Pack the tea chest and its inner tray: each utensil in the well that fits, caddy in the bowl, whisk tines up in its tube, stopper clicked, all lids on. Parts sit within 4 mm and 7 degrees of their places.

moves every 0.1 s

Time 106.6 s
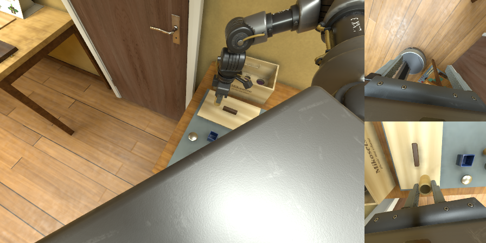C562 R545655364500600500470500405030e598556359 L378610267500600500504500600110e355519215 E470562

R526483528500520500500
R525484527500520500500
R526484527500520499500
R525485527500519499500
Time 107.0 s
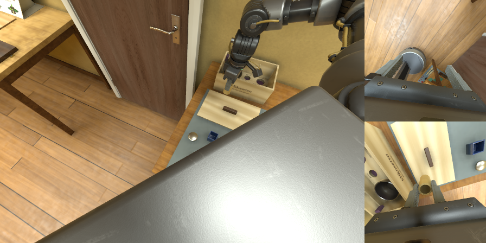C562 R554649374499600499447499415030e605552355 L378610267500600500504500600110e355519215 E470562

R526486528500519499500
R526488529501520500500
R527491529501520500500e505494497 Le500501500
R528495529500519500500
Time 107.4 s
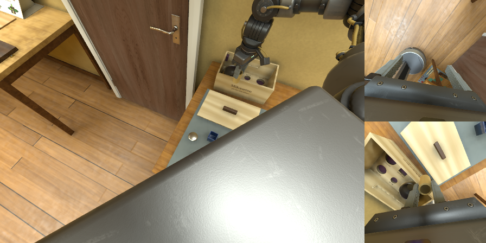C562 R565643386500600500425500434030e609550352 L378610267500600500504500600110e355519215 E470562

R527498530500519500500
R527503530500520499500
R527506530501520499500
R527510529501520500500
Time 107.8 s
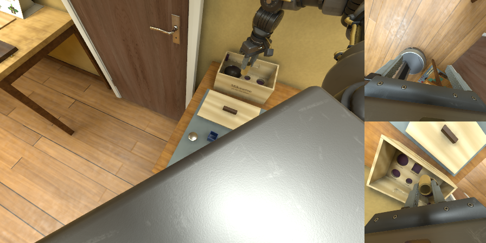C562 R577643400500600499408500461030e608551353 L378610267500600500504500600110e355519215 E470562

R527513528501519500500
R528519529500517499500
R528526530500513499500
R523531526501507500500
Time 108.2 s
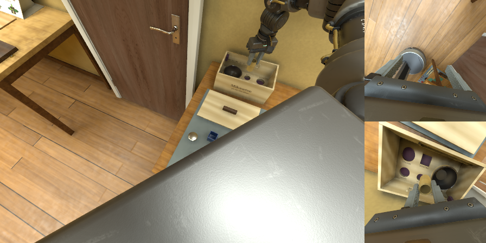C562 R589651412500600499401499484030e599557358 L378610267500600500504500600110e355519215 E470562

R516534518501503500500
R508531509
R503527503
R501520500
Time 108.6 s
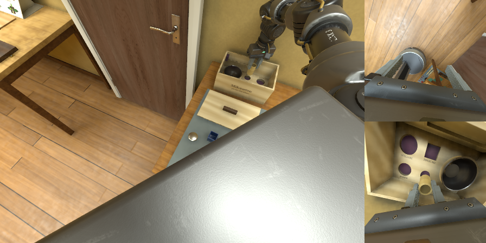C562 R593664417499600499401499487030e588568361 L378610267500600500504500600110e355519214 E470562

R500515500e493509500
R500510500
R499507500
R500505500
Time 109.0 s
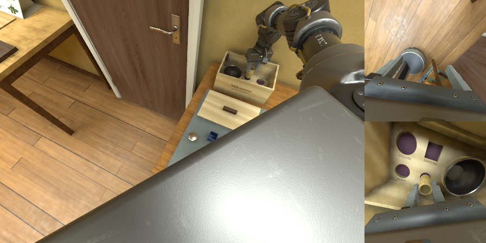C562 R593669417499600500401499487030e585571361 L378610267500600500504500600110e355519215 E470562

R500503500
hold
R500500500
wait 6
R500501500
